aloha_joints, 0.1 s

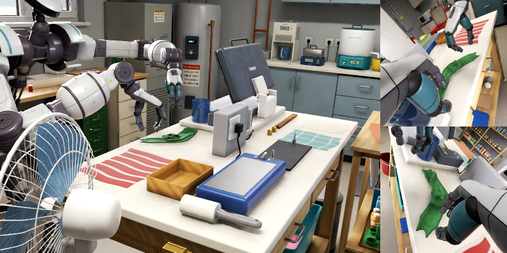R joints 86 31 -53 112 55 -81 21, 705 15 950, -1 0 -100, 73 69 -1, 36, tips 21 30 153, 30 86 155, 6 86 154. L joints 103 75 -73 118 90 -48 -5, 667 270 988, 10 -10 -99, -68 72 -14, 34, tips 21 -31 154, 30 -86 155, 6 -86 154. Torso joints 409. Base. Camera 1574 -1301 1417, -44 85 -28, 88 47 4
[1.792, 1.302, -1.278, 2.061, 1.576, -0.831, -0.091, 0.29, 0.021, -0.031, 0.154, 0.030, -0.086, 0.155, 0.006, -0.086, 0.154, 1.504, 0.548, -0.927, 1.951, 0.961, -1.417, 0.365, 0.30, 0.021, 0.030, 0.153, 0.030, 0.086, 0.155, 0.006, 0.086, 0.154, 0.409, 0.000, 0.000, 0.000]

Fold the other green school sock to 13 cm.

[1.792, 1.302, -1.278, 2.061, 1.576, -0.831, -0.091, 0.29, 0.021, -0.030, 0.153, 0.030, -0.086, 0.154, 0.006, -0.086, 0.155, 1.503, 0.546, -0.929, 1.951, 0.960, -1.419, 0.365, 0.31, 0.021, 0.029, 0.153, 0.030, 0.087, 0.155, 0.006, 0.087, 0.154, 0.409, 0.000, 0.000, 0.000]
